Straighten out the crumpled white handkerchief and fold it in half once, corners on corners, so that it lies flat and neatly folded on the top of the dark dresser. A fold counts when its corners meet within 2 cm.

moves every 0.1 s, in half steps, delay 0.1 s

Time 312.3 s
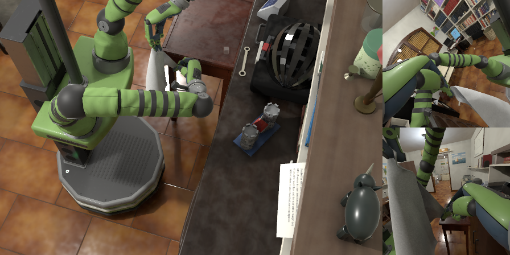C561 R493804474449568553542466584000t516544645i514553645m506533570e421763415 L479764467490593465588525540000t516468647i515457645m507464567e476764568

hold
hold
hold
hold
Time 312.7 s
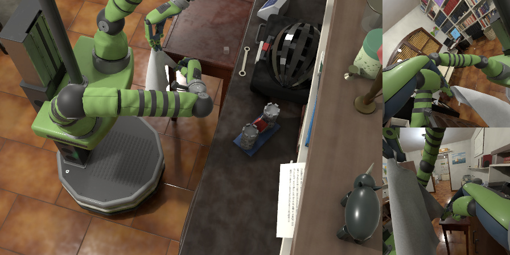C561 R493804474449568553542466584000t516544645i514553645m506533570e421763415 L479764467490593465588525540000t516468647i515457645m507464567e476764568

hold
hold
hold
hold
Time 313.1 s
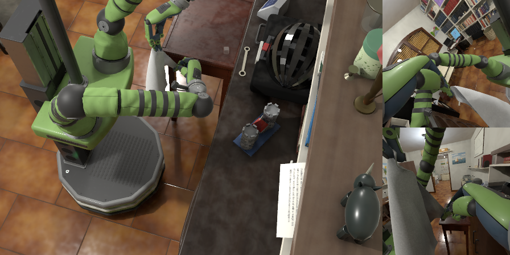C561 R493804474449568553542466584000t516544645i514553645m506533570e421763415 L479764467490593465588525540000t516468647i515457645m507464567e476764568

hold
hold
hold
hold
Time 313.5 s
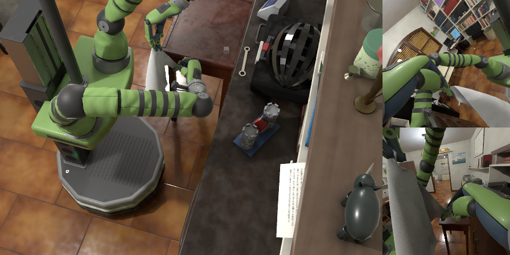C561 R493804474449568553542466584000t516544645i514553645m506533570e421763415 L479764467490593465588525540000t516468647i515457645m507464567e476764568

hold
hold
hold
hold
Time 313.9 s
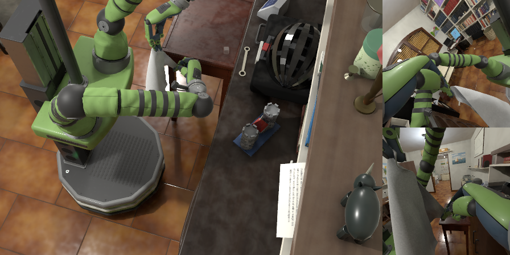C561 R493804474449568553542466584000t516544645i514553645m506533570e421763415 L479764467490593465588525540000t516468647i515457645m507464567e476764568

hold
hold
hold
hold
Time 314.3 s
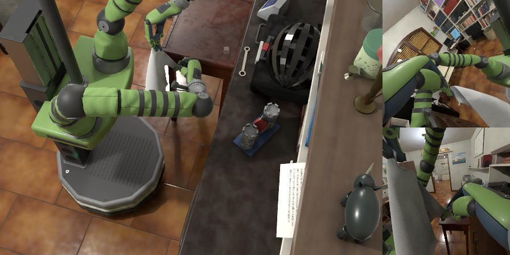C561 R493804474449568553542466584000t516544645i514553645m506533570e421763415 L479764467490593465588525540000t516468647i515457645m507464567e476764568

hold
hold
hold
hold
hold
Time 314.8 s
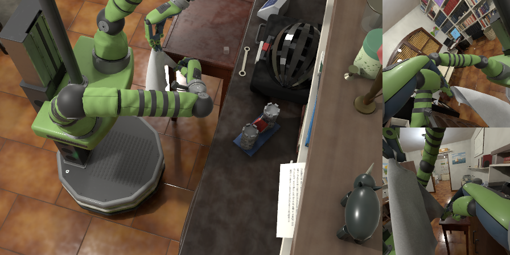C561 R493804474449568553542466584000t516544645i514553645m506533570e421763415 L479764467490593465588525540000t516468647i515457645m507464567e476764568

hold
hold
hold
hold
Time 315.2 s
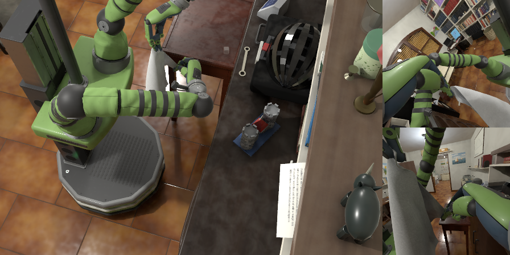C561 R493804474449568553542466584000t516544645i514553645m506533570e421763415 L479764467490593465588525540000t516468647i515457645m507464567e476764568

hold
hold
hold
hold
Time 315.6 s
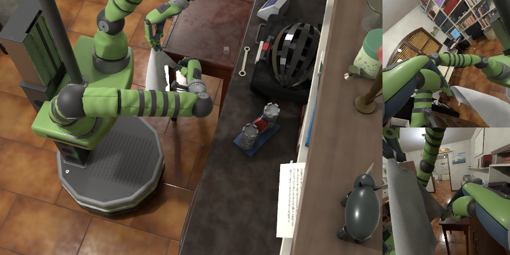C561 R493804474449568553542466584000t516544645i514553645m506533570e421763415 L479764467490593465588525540000t516468647i515457645m507464567e476764568

hold
hold
hold
hold
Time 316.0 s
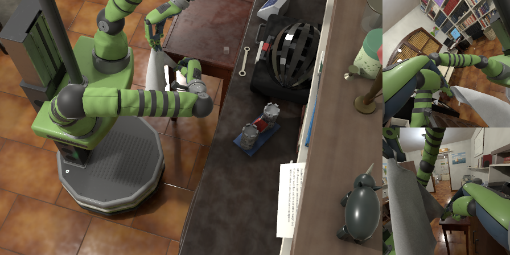C561 R493804474449568553542466584000t516544645i514553645m506533570e421763415 L479764467490593465588525540000t516468647i515457645m507464567e476764568

hold
hold
hold
hold
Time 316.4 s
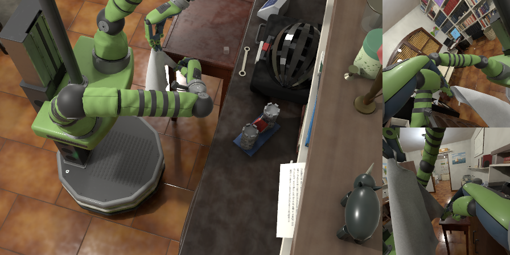C561 R493804474449568553542466584000t516544645i514553645m506533570e421763415 L479764467490593465588525540000t516468647i515457645m507464567e476764568

hold
hold
hold
hold
hold
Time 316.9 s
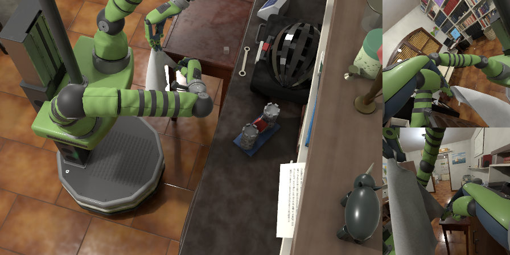C561 R493804474449568553542466584000t516544645i514553645m506533570e421763415 L479764467490593465588525540000t516468647i515457645m507464567e476764568

hold
hold
hold
hold
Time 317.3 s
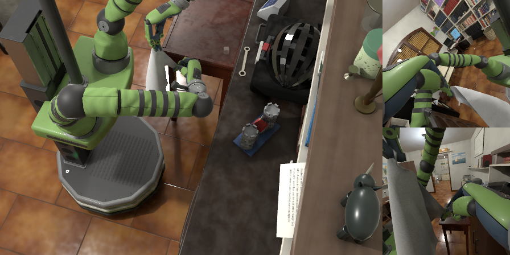C561 R493804474449568553542466584000t516544645i514553645m506533570e421763415 L479764467490593465588525540000t516468647i515457645m507464567e476764568

hold
hold
hold
hold
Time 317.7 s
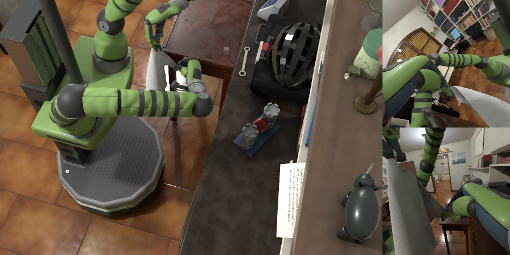C561 R493804474449568553542466584000t516544645i514553645m506533570e421763415 L479764467490593465588525540000t516468647i515457645m507464567e476764568

hold
hold
hold
hold
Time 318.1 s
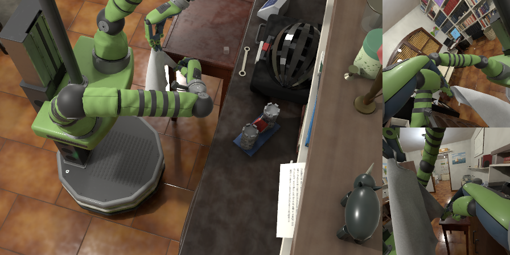C561 R493804474449568553542466584000t516544645i514553645m506533570e421763415 L479764467490593465588525540000t516468647i515457645m507464567e476764568

hold
hold
hold
hold
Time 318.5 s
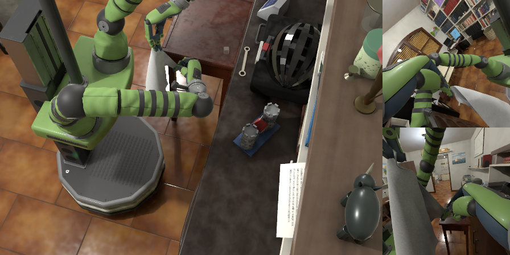C561 R493804474449568553542466584000t516544645i514553645m506533570e421763415 L479764467490593465588525540000t516468647i515457645m507464567e476764568

hold
hold
hold
hold
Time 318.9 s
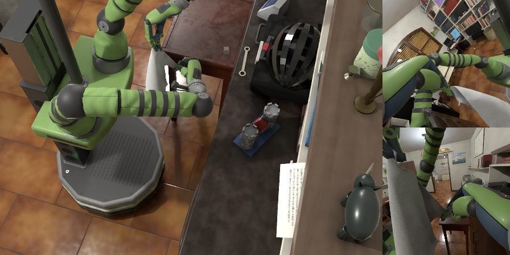C561 R493804474449568553542466584000t516544645i514553645m506533570e421763415 L479764467490593465588525540000t516468647i515457645m507464567e476764568

hold
hold
hold
hold
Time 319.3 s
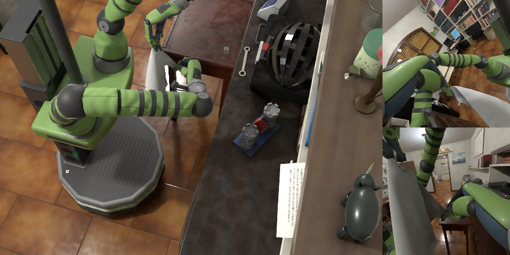C561 R493804474449568553542466584000t516544645i514553645m506533570e421763415 L479764467490593465588525540000t516468647i515457645m507464567e476764568

hold
hold
hold
hold
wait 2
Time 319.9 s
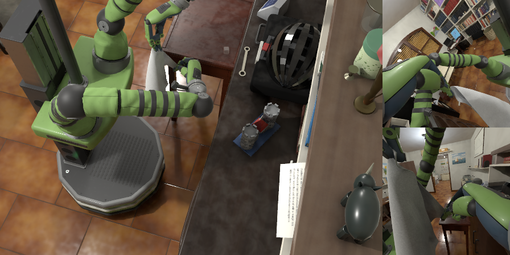C561 R493804474449568553542466584000t516544645i514553645m506533570e421763415 L479764467490593465588525540000t516468647i515457645m507464567e476764568

hold
hold
hold
hold
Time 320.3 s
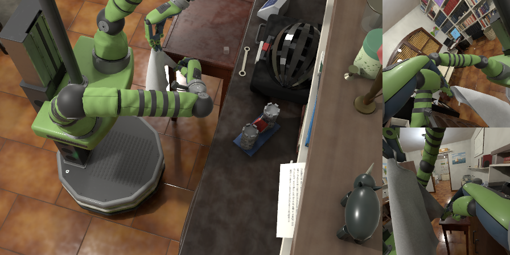C561 R493804474449568553542466584000t516544645i514553645m506533570e421763415 L479764467490593465588525540000t516468647i515457645m507464567e476764568

hold
hold
hold
hold
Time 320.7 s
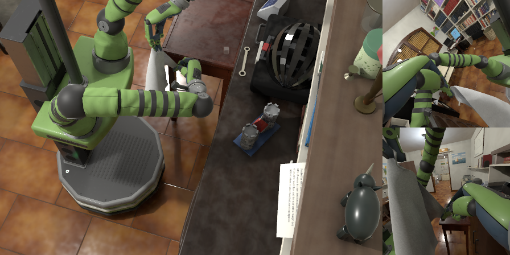C561 R493804474449568553542466584000t516544645i514553645m506533570e421763415 L479764467490593465588525540000t516468647i515457645m507464567e476764568

hold
hold
hold
hold
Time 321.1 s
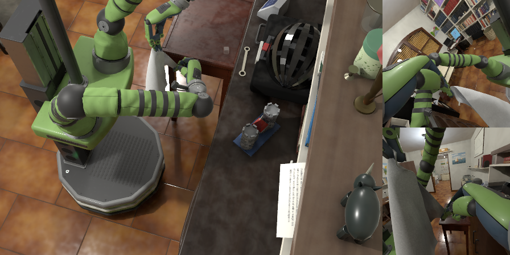C561 R493804474449568553542466584000t516544645i514553645m506533570e421763415 L479764467490593465588525540000t516468647i515457645m507464567e476764568

hold
hold
hold
hold
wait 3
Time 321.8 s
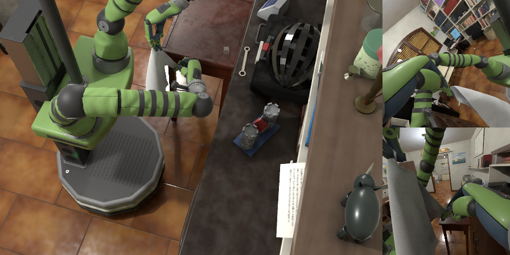C561 R493804474449568553542466584000t516544645i514553645m506533570e421763415 L479764467490593465588525540000t516468647i515457645m507464567e476764568

hold
hold
hold
hold
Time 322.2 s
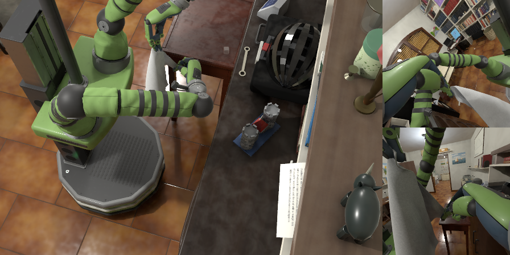C561 R493804474449568553542466584000t516544645i514553645m506533570e421763415 L479764467490593465588525540000t516468647i515457645m507464567e476764568

hold
hold
hold
hold
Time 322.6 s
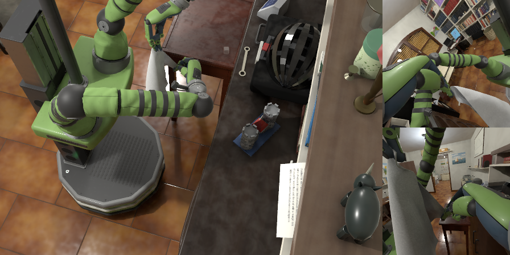C561 R493804474449568553542466584000t516544645i514553645m506533570e421763415 L479764467490593465588525540000t516468647i515457645m507464567e476764568

hold
hold
hold
hold
hold
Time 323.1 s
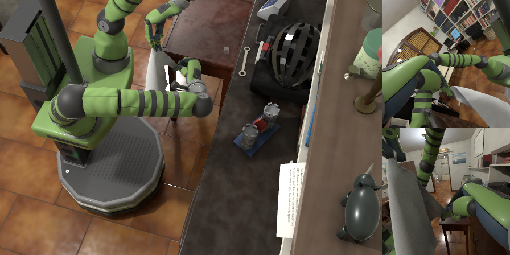C561 R493804474449568553542466584000t516544645i514553645m506533570e421763415 L479764467490593465588525540000t516468647i515457645m507464567e476764568

hold
hold
hold
hold
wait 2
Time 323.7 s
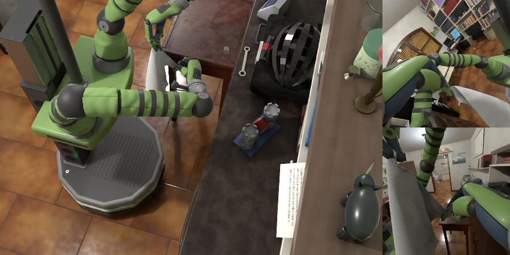C561 R493804474449568553542466584000t516544645i514553645m506533570e421763415 L479764467490593465588525540000t516468647i515457645m507464567e476764568

hold
hold
hold
hold
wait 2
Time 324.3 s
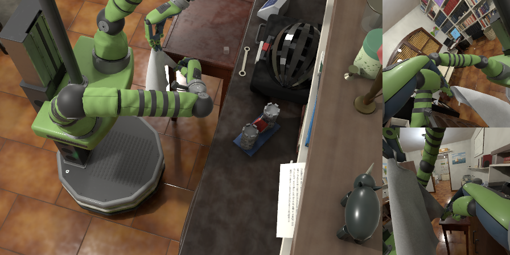C561 R493804474449568553542466584000t516544645i514553645m506533570e421763415 L479764467490593465588525540000t516468647i515457645m507464567e476764568

hold
hold
hold
hold
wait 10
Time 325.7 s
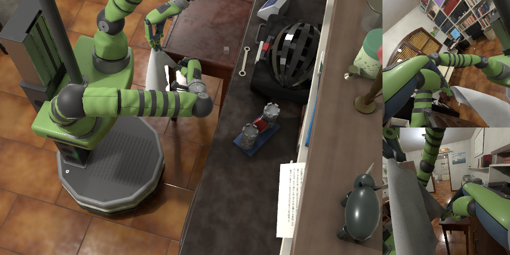C561 R493804474449568553542466584000t516544645i514553645m506533570e421763415 L479764467490593465588525540000t516468647i515457645m507464567e476764568

hold
hold
hold
hold
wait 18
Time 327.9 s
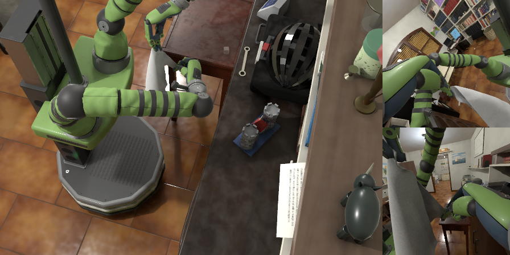C561 R493804474449568553542466584000t516544645i514553645m506533570e421763415 L479764467490593465588525540000t516468647i515457645m507464567e476764568

hold
hold
hold
hold
hold
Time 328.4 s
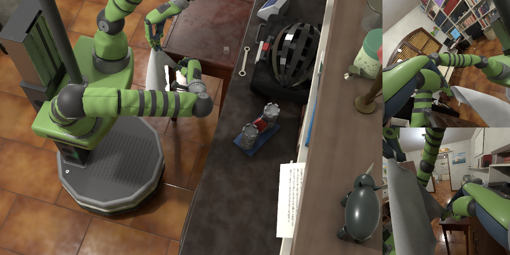C561 R493804474449568553542466584000t516544645i514553645m506533570e421763415 L479764467490593465588525540000t516468647i515457645m507464567e476764568

hold
hold
hold
hold
hold
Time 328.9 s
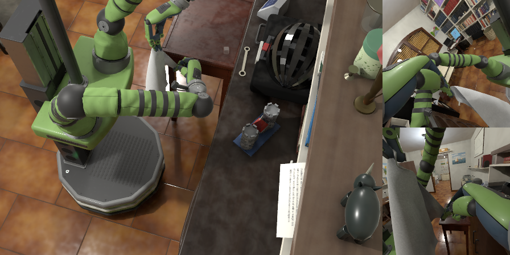C561 R493804474449568553542466584000t516544645i514553645m506533570e421763415 L479764467490593465588525540000t516468647i515457645m507464567e476764568

hold
hold
hold
hold
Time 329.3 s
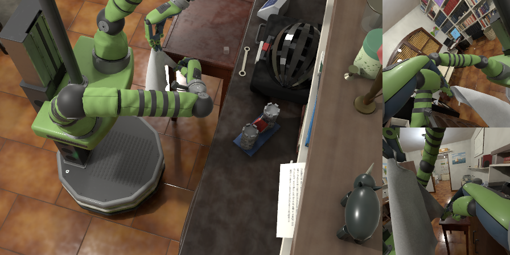C561 R493804474449568553542466584000t516544645i514553645m506533570e421763415 L479764467490593465588525540000t516468647i515457645m507464567e476764568

hold
hold
hold
hold
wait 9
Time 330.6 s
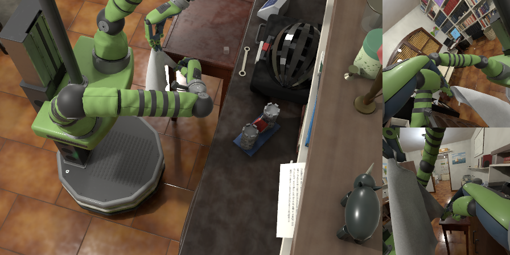C561 R493804474449568553542466584000t516544645i514553645m506533570e421763415 L479764467490593465588525540000t516468647i515457645m507464567e476764568

hold
hold
hold
hold
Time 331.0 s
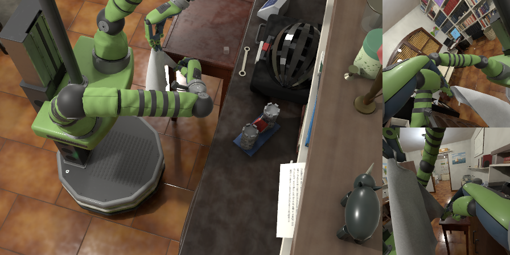C561 R493804474449568553542466584000t516544645i514553645m506533570e421763415 L479764467490593465588525540000t516468647i515457645m507464567e476764568

hold
hold
hold
hold
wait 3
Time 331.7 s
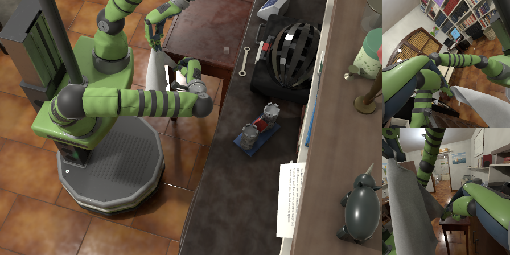C561 R493804474449568553542466584000t516544645i514553645m506533570e421763415 L479764467490593465588525540000t516468647i515457645m507464567e476764568

hold
hold
hold
hold
hold
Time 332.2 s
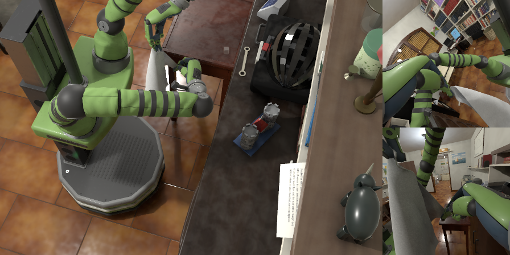C561 R493804474449568553542466584000t516544645i514553645m506533570e421763415 L479764467490593465588525540000t516468647i515457645m507464567e476764568

hold
hold
hold
hold
hold
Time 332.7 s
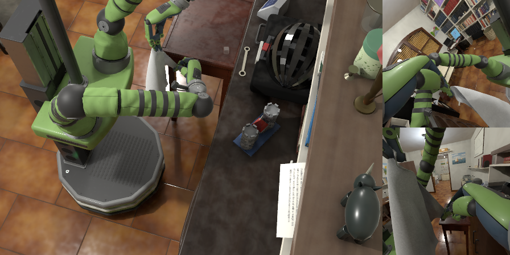C561 R493804474449568553542466584000t516544645i514553645m506533570e421763415 L479764467490593465588525540000t516468647i515457645m507464567e476764568

hold
R497494492498500494500 L493500500
R498488482496500486500 L486498497
R498480465490502475500 L478498496503500501500
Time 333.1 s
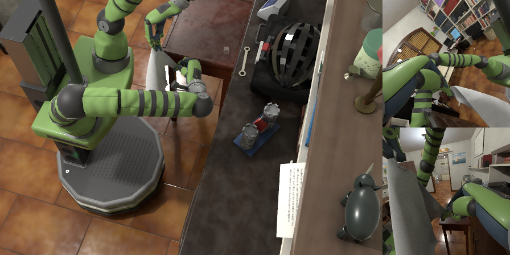C561 R493804474449568552542466584000t516544645i514553645m506533570e421763415 L479764467490593465588525540000t516468647i515457645m507464567e476764568

R499472452488502467500 L471498493504500502500
R499468445486502461500 L467498491505500504500
R500468442485502457500 L466498492505500504500
R500464442484504455500 L468500492507500503500
